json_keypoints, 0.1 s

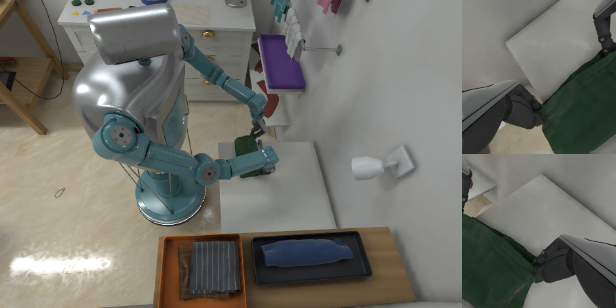R 519 22 33, -48 0 -88, 85 26 -46, 0, tips 15 42 125, 22 51 126, 4 48 125. L 449 212 34, -40 -26 -88, -85 -25 46, 0, tips 14 -40 125, 20 -50 126, 4 -47 125. Base. Camera 427 -540 1079, -5 51 -86, 97 23 8
{"right": {"points": [576.6, 21.4, 138.6, 510.6, 19.3, 38.0, 527.5, 24.5, 28.7], "thumb": [15.2, 41.9, 124.5], "index": [22.3, 50.6, 125.8], "middle": [4.3, 48.2, 124.8]}, "left": {"points": [496.6, 243.1, 140.0, 440.6, 209.2, 39.0, 457.7, 214.2, 29.8], "thumb": [14.2, -40.1, 125.0], "index": [20.3, -50.5, 125.6], "middle": [4.1, -47.0, 125.2]}, "base": [0.0, 0.0, 0.000]}

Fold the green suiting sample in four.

{"right": {"points": [580.9, 22.8, 134.7, 514.9, 20.5, 34.0, 531.8, 25.7, 24.7], "thumb": [16.7, 59.5, 117.4], "index": [19.7, 37.1, 120.7], "middle": [4.7, 43.2, 122.0]}, "left": {"points": [500.9, 245.4, 135.7, 443.9, 211.5, 35.2, 461.2, 216.6, 25.7], "thumb": [17.0, -60.5, 117.0], "index": [19.4, -36.5, 119.7], "middle": [4.7, -41.7, 122.5]}}
